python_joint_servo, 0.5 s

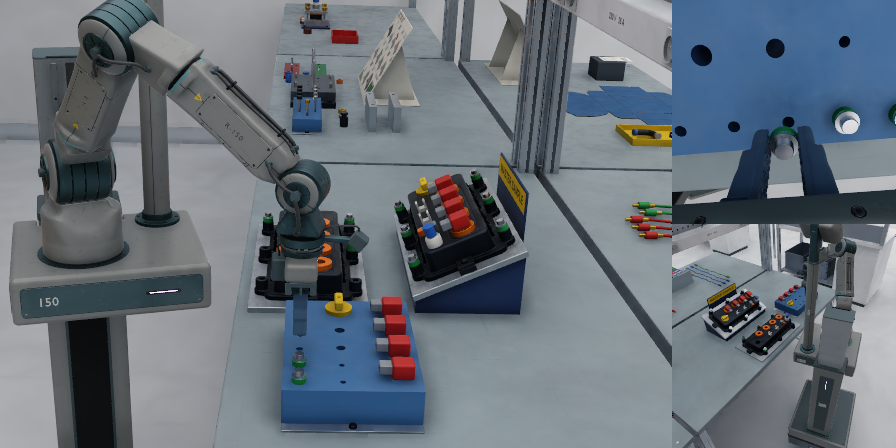R joints -10 38 37 103 -29 50 -14, 464 311 103, 0 0 -100, 97 -26 0, 20. Torso joints 556. Base. Camera 1747 -28 780, -89 27 -36, 28 96 3
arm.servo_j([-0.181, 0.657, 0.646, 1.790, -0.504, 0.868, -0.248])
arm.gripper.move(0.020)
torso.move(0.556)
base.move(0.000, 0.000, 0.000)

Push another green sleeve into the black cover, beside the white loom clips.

arm.servo_j([-0.217, 0.449, 0.729, 1.999, -0.398, 0.843, -0.143])
arm.gripper.move(0.009)
